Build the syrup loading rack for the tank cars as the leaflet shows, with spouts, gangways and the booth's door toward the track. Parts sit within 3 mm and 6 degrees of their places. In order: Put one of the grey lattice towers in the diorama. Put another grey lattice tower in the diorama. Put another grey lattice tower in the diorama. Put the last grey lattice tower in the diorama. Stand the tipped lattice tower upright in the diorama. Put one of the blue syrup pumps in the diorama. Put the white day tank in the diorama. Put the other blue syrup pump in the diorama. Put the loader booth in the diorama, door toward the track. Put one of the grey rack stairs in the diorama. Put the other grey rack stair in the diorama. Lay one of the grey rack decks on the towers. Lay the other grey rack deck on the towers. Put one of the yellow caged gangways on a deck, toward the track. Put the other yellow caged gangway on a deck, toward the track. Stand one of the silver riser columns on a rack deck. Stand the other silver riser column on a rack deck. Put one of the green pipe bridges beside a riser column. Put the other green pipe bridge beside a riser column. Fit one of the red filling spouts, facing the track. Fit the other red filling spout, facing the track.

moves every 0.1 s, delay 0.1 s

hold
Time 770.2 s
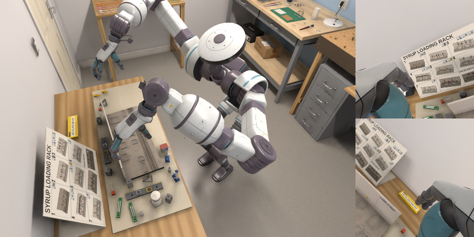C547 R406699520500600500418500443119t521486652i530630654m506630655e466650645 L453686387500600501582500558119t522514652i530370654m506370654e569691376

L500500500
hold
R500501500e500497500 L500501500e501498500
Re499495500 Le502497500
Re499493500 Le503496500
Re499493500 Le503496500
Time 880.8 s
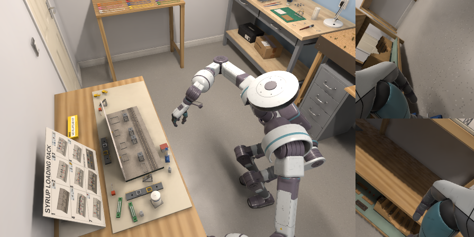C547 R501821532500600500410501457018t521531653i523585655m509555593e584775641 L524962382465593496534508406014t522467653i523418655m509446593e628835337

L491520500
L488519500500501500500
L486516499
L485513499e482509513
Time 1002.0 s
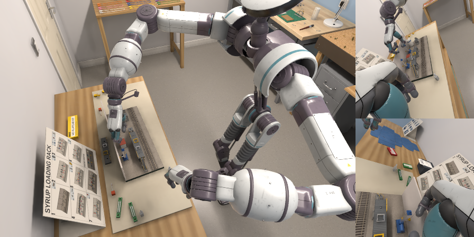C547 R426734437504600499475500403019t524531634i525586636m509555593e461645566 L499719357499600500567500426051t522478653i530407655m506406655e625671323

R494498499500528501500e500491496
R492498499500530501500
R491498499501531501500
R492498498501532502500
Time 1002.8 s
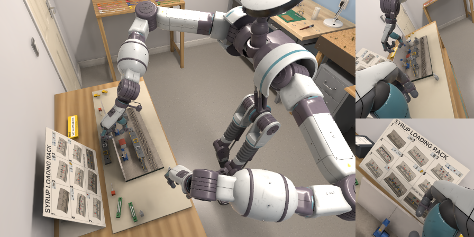C547 R420732436502600497411500454019t524531634i525586636m509555593e460640559 L500719357500600500567500426051t522478653i530407655m506406655e625672323

R492499499502532501500e498501467
R492499498502532501500e498502465
R491498498502533501500e500502464
R493501498502533500500e500505463
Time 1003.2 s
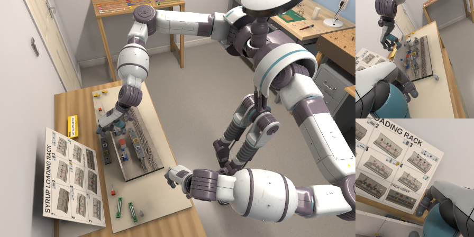C547 R417731436500600497400500496019t524531634i525586636m509555593e459641548 L499719357499600500567500426051t522478653i530407655m506406655e625671323

R492499498502532500500e501505463
R492500498502532500500e502507463
R492501499502532500500e503509463
R492500498502532500500e504510463
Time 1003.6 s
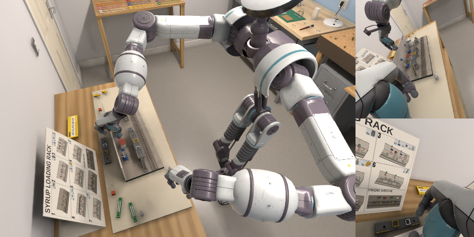C547 R414731436500600498408501540019t524531634i525586636m509555593e459643534 L500719357500600500567500426051t522478653i530407655m506406655e625672323

R493502498502531500500e505512464
R493503498502530500500e506513466
R493503499501528500500e507512469
R494505499501526500500e507513471
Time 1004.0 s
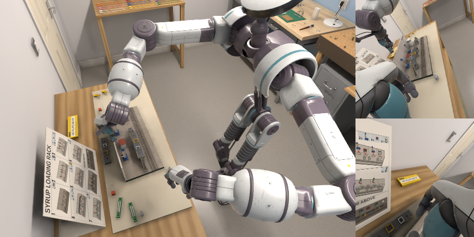C547 R410731435500600499434500575019t524531634i525586636m509555593e460647521 L500719357500600500567500426051t522478653i530407655m506406655e625672323

R495507499501523500500
R496512499501519500500
R496519500501514500500
R498520500501509500500
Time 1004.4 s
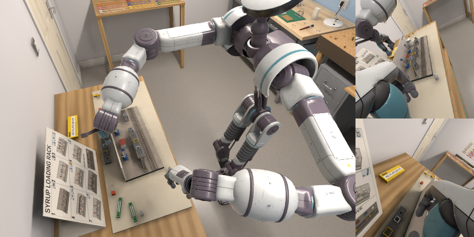C547 R408734435500600500462500592019t524531634i525586636m509555593e462653511 L500719357500600500567500426051t522478653i530407655m506406655e625672323

R499513500
hold
hold
hold
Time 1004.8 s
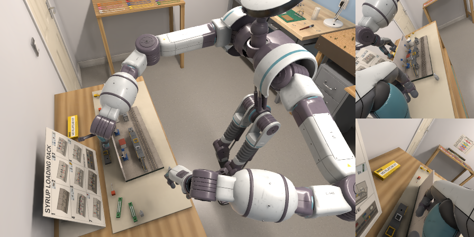C547 R407739435500600501469499595019t524531634i525586636m509555593e463657507 L499719357499600500567500426051t522478653i530407655m506406655e625671323

hold
hold
R492510500t499503500i500496500
R485521501t500502499i500497499
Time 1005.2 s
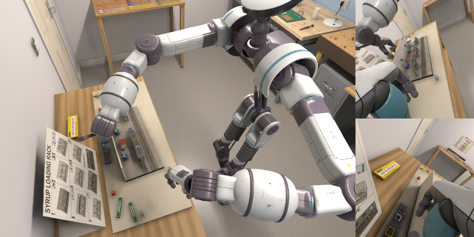C547 R407739435500600501469499595019t524531634i525586636m509555593e463657508 L500719357499600500567500426051t522478653i530407655m506406655e625671323

R482532501t500506498i501494498m500500497
R484535500t500501500i500499500m499500500e506519488
R490537500t500501500i500497500m500499500e506519489
R495535500t501503499i501495498m500500497e506518492
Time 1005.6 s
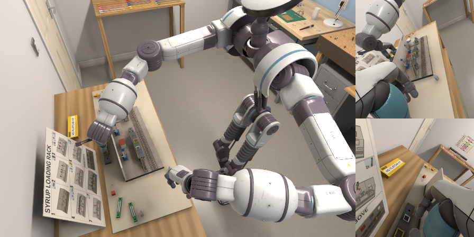C547 R401750436500600501469499595012t524535632i526581634m509555591e465664503 L499719357500600500567500426051t522478653i530407655m506406655e625671323

R499530500t500499500i500501500m500500501e506517493
R500525500e506515495
R500521500e505513496
R500517500e504510497
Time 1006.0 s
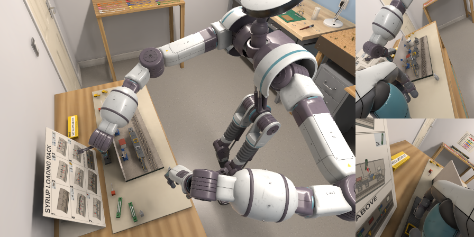C547 R400762436500600501469499595012t524535633i526581635m508554592e468671499 L500719357499600500567500426051t522478653i530407655m506406655e625671323

R500511500e502505498
R500504500
hold
hold
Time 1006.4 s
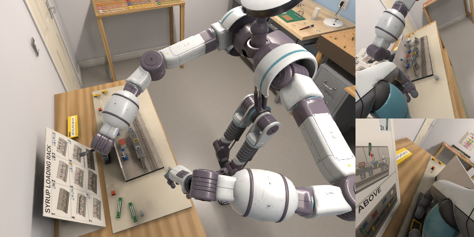C547 R400767436500600501469499595014t524534633i526582635m508554593e469674498 L499719357499600500567500426051t522478653i530407655m506406655e625671323

hold
Rt500503500i500497500
R500499500499500500500t500505500i500495500
hold
Ri501495500
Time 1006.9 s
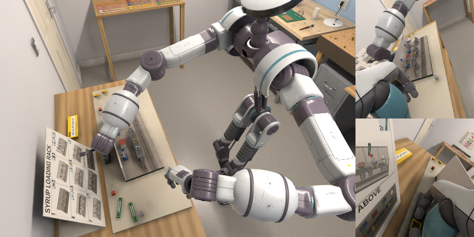C547 R400766436499600500469500595009t524537633i526579635m508554593e469674498 L500719357499600500567500426051t522478653i530407655m506406655e625671323

Ri501495500
Rt500497500i500499500
Rt500499499i500499499m500500499
Rt500502498i500498498m500500496
Rt501506498i501494498
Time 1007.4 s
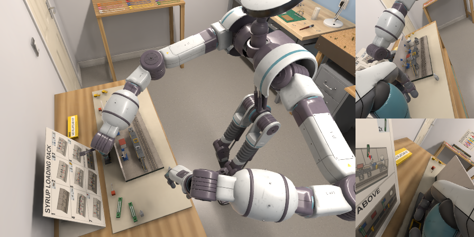C547 R400766436500600500469500595008t524537633i527576635m508554593e468674499 L500719357499600500567500426051t522478653i530407655m506406655e625671323

Rm500500496
R500497500m500500496
R500494500m500500496
R500489500m500500496
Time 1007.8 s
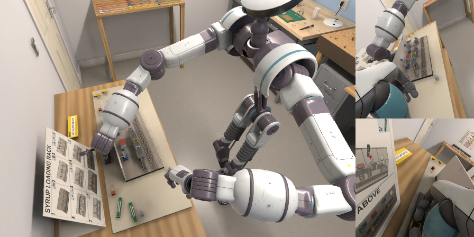C547 R400766436500600500469500595007t524537633i527575636m508554587e468673499 L500719357499600500567500426051t522478653i530407655m506406655e625671323

R500488501t500506498m500500496
R500491501
Rm500500496
hold
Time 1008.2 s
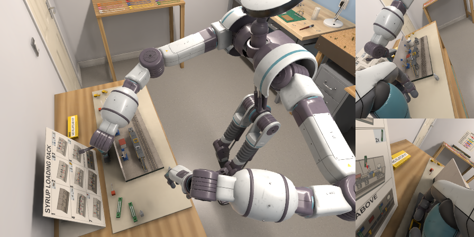C547 R400762436499600500469500595007t524537633i527575636m508554582e467671500 L500719357499600500567500426051t522478653i530407655m506406655e625671323

hold
R500487499m500501498
R500473500
R499460501
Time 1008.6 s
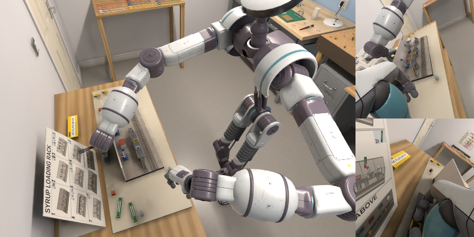C547 R400761436500600500469500595007t524537633i527575636m508555579e467671501 L499719357500600500567500426051t522478653i530407655m506406655e625672323

R501457503501498499500e493472511
R502450503500493499500e490465519
R503445506500487500500e488460529
R505451512500479500500e488462541
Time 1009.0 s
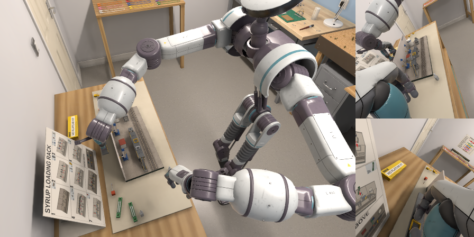C547 R400744436500600500465500594008t524537633i527575636m508555578e464659506 L500719357499600500567500426051t522478653i530407655m506406655e625671323

R507463516500473499500e488466548
R508476518500470498500e490472552
R508485518500469498500e492478552
R508489517500468499500e495482552
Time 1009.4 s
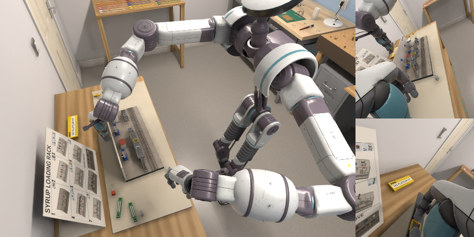C547 R403728442500600500436500577008t524537633i527575636m508555578e460646524 L500719357499600500567500426051t522478653i530407655m506406655e625672323

R508491517499468499500e498485552
R508495517499469499500e500489551
R507497518499469499500e502491550
R508500518499469499500e503495550
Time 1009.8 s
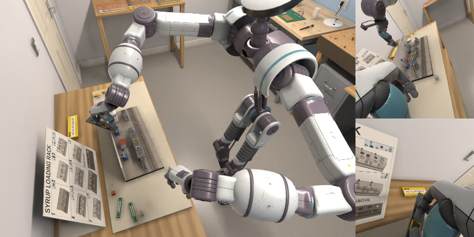C547 R406724448501600501409501542008t524537633i527575636m508555578e459639544 L499719357499600500567501426051t522478653i530407655m506406655e625671323

R508500517499469499500e505497550
R507500517499469499500e506499549
R507502517499468499500e508500547
R507503518499468499500e509502545
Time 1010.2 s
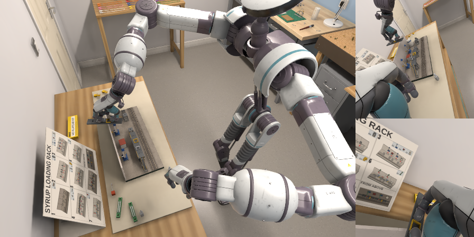C547 R410724455501600501400501499008t524537633i527575636m508555578e461637563 L499719357499600500567500426051t522478653i530407655m506406655e625671324

R507502517499469499500e510502543
R507504517499469499500e511503539
R508505517499469499500e511503536
R506503517499469499500e511501532
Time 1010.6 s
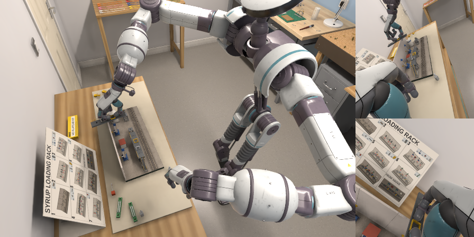C547 R414726462502600502410503457008t524537633i527575636m508555578e465638580 L500719357499600500567500426051t522478653i530407655m506406655e625672323

R507506517499469498500e510503527
R506506517499469498500e509504523
R506505516499470499500e508505519
R506508517500470499500
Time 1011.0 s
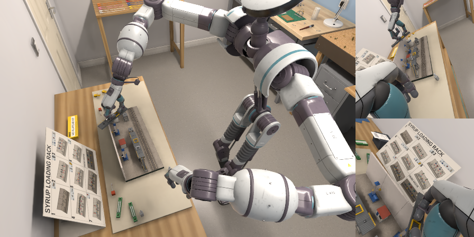C547 R417727468501600503437503423008t524537633i527575636m508555578e470638591 L499719357499600500567500426051t522478653i530407655m506406655e625671323

R507507516500470499500
R506507516500470498500
R507509516500470498500
R506510515500471498500
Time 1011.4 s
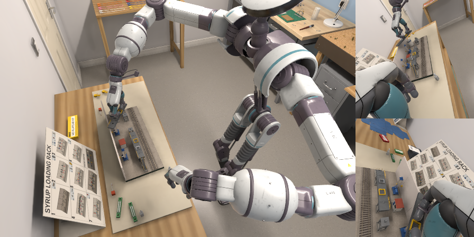C547 R420730475500600504473504404008t524537633i527575636m508555578e472644597 L500719357499600500567500426051t522478653i530407655m506406655e625671324

R506511514500473499500e499520500
R505513513500475499500e498516497
R505514512500478499500
R504517510501481498500
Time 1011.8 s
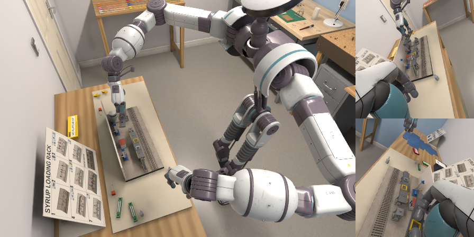C547 R423734481499600503511504401008t524537633i527575636m508555578e472652598 L500719357500600500567500426051t522478653i530407655m506406655e625671323

R504523508501484499500
R503526505501489499500
R501525502
R499516501
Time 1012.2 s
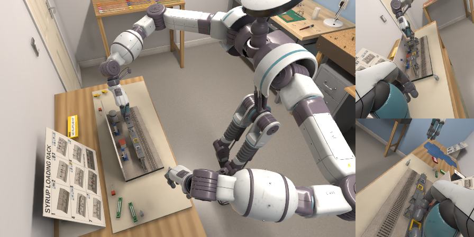C547 R425742484499600504534504406008t524537633i527575636m508555578e471658596 L500719357499600500567500426051t522478653i530407655m506406655e625671323

R500507500500500500500e499500498
hold
Rt502505498i501494497
hold
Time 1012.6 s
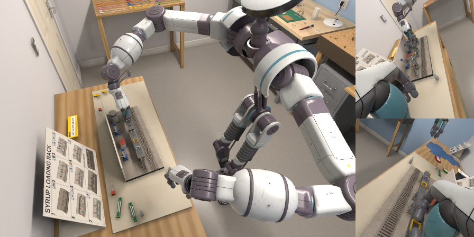C547 R425746484499600504535504406008t524537633i527575636m508555578e471660595 L499719357499600500567500426051t522478653i530407655m506406655e625671323

R500501500499500501500
R501501501497501504500
R501503501496501506500
R501504501
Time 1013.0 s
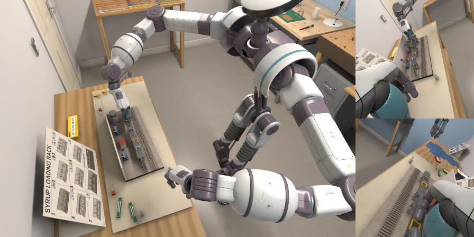C547 R425747484497600502534503406008t525537633i527575636m508555578e472660596 L499719357500600500567500426051t522478653i530407655m506406655e625671323

R501506500
R500507500
R500508500500501500500
R500506500
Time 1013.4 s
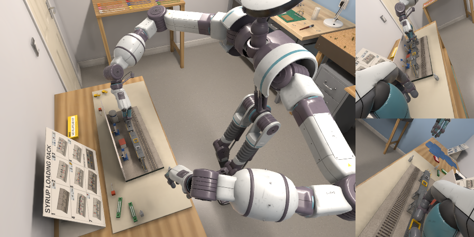C547 R425749484494600500534502406008t525537633i527575636m508555578e473661598 L500719357499600500567500426051t522478653i530407655m506406655e625671323

R500504500
R500504500
R500505500
hold
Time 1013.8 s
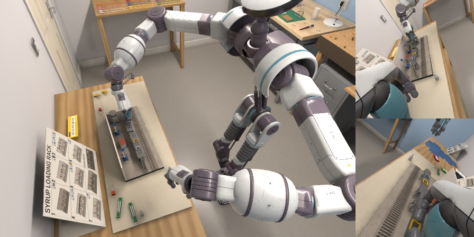C547 R425750484493600500533502406008t525537633i527575635m508555578e473662598 L500719357499600500567500426051t522478653i530407655m506406655e625671323

hold
hold
hold
R499499500
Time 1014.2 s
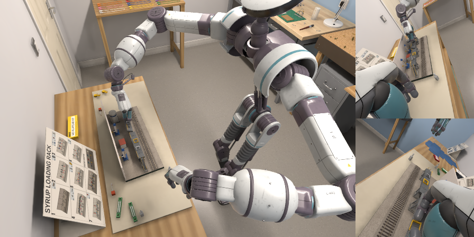C547 R425751484493600500533502406008t525537633i527575635m508555578e473663598 L500719357499600500567500426051t522478653i530407655m506406655e625671323

R499496500
R499494500
R500493500
R500495500
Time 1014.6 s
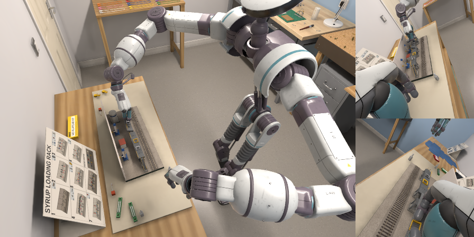C547 R425750484493600500533502406008t525537633i527575635m508555578e473662598 L499719357499600500567500426051t522478653i530407655m506406655e625671323

hold
hold
R500500500
Rt499506498
R500500500502499497500
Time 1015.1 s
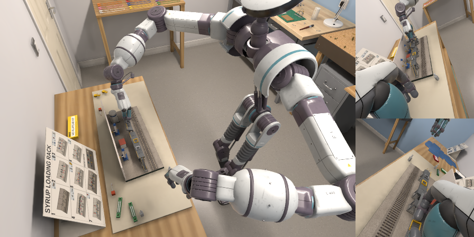C547 R425749484493600500533502406008t525537633i527575635m508555578e473662598 L500719357499600500567500426051t522478653i530407655m506406655e625671323

R499499499505499492500e492496483
R498499498508499488500
R497499497510499487500
R499501498508499489500
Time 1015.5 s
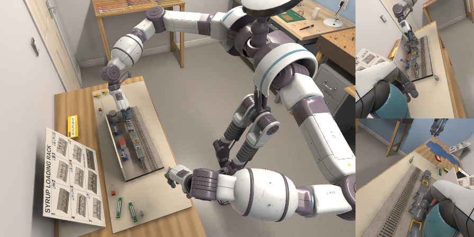C547 R425748484502600506534504406008t524537633i527575635m508555578e470661593 L500719357499600500567500426051t522478653i530407655m506406655e625671324

R500500499504500494500
hold
hold
R500500500
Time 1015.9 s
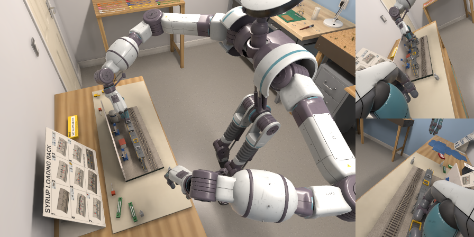C547 R425748484513598512535507407008t524537633i527575635m508555578e468661587 L499719357500600500567500426051t522478653i530407655m506406655e625671323

hold
R500501499
R500502500501500500500
R500503500
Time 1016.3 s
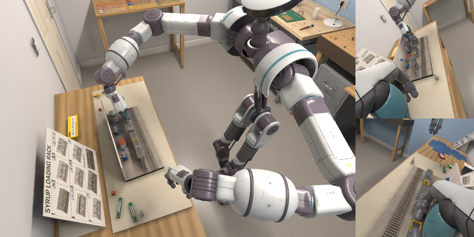C547 R425748484513598512535507407008t524537633i527575635m508555578e467661587 L500719357499600500567500426051t522478653i530407655m506406655e625671323

R500504500
R501505500
R500505500
R500504500
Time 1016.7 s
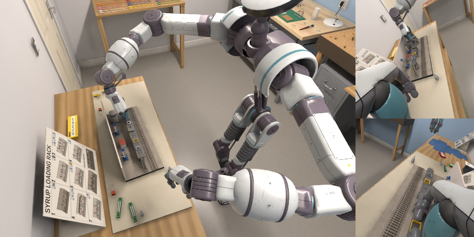C547 R425750484513598513535508407008t524537633i527575635m508555578e467662586 L500719357499600500567500426051t522478653i530407655m506406655e625671323

R500504500
hold
hold
hold
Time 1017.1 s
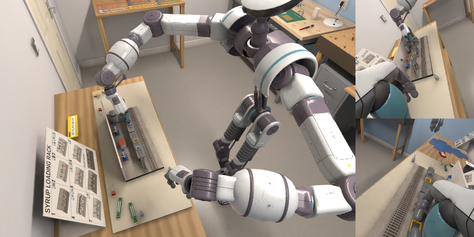C547 R425751484513598513535508407008t524537633i527575635m508555578e467663586 L500719357499600500567500426051t522478653i530407655m506406655e625671323

R499502500t501505498i501496498
R500503500t500502499i500499499
Rt500499500i500501500
R500501500
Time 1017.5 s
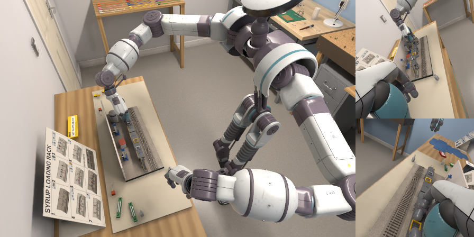C547 R425752484513598513535508407008t524537633i527575635m508555578e467663586 L500719357499600500567500426051t522478653i530407655m506406655e625671323

Rt500498500i500501500
R500500500t500498500i500502500
R500494500t500496500i499504500e499494501
R500488500i499505500e499491502
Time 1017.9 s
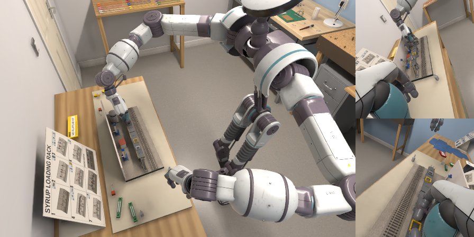C547 R425752484513598513535508407010t524535633i527576635m508555578e467663586 L500719357499600500567500426051t522478653i530407655m506406655e625671324

R500481499t500499500i499505500m500499504e500489503
R500478500t500501500i500503500m500499507e501490503
R500476500t500502500i500501500m500501509e501489503
R500480500m500500508e501490503
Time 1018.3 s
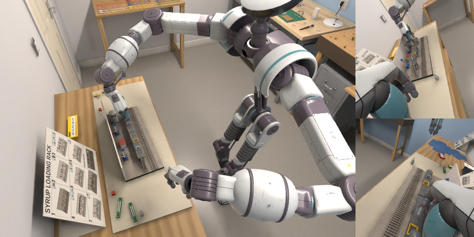C547 R425746484512598513535508407014t524533633i526582635m508554582e467659587 L499719357499600500567500426051t522478653i530407655m506406655e625671323

R500488500m500500507
hold
Rm500500503
hold
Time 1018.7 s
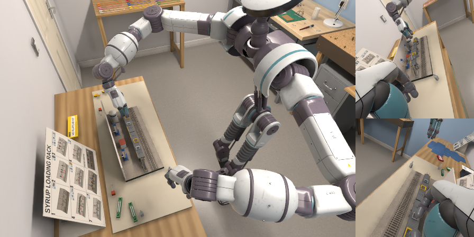C547 R425740484512598513535508407013t524534633i526582635m508555591e467657588 L500719357499600500567500426051t522478653i530407655m506406655e625671323

hold
Rt500499501i499501502
Rt501492510i498511512
Rt501476519i496528519
Rt500463518i497539514
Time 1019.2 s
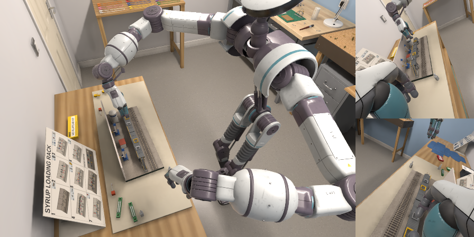C547 R425740484513598513535508407022t524529640i524590644m508555593e467657588 L500719357499600500567500426051t522478653i530407655m506406655e625671323

Rt500462508i499532504
Rt497476499i500515499
Ri500506499
Rt498496499i500503499
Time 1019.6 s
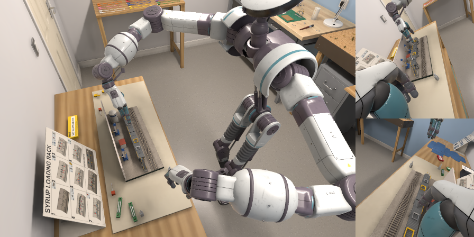C547 R425740484513598513535508407082t523489652i522627653m508555593e467657588 L500719357499600500567500426051t522478653i530407655m506406655e625671323

Rt499498500
hold
hold
R500490500500501500500t500504501i500497501
